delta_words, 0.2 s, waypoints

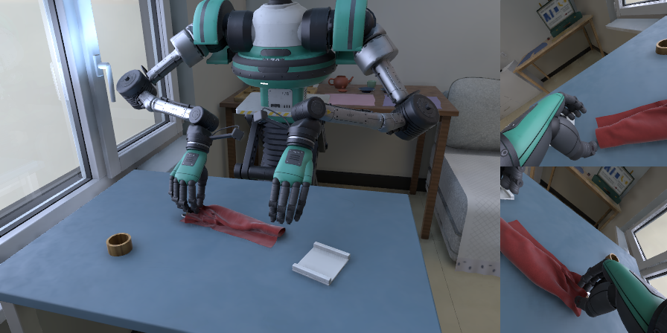R -147 448 822, 1 100 0, -36 0 -93, 15, tips 15 32 125, 21 61 126, 4 62 126, -12 61 121, -28 64 109. L 54 397 705, -12 99 5, 29 -1 96, 57, tips 15 -11 124, 21 -83 125, 4 -83 125, -13 -83 122, -28 -85 110. Base. Camera 478, -1 39 92, 100 3 0

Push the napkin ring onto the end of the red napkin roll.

R left 1 up 17 tipaway 0 close 1t500501500i500500500m500500500r500501500l500500500 L right 0 open 1t500500500i500501500m500501500r500501500l500500500 B500500500
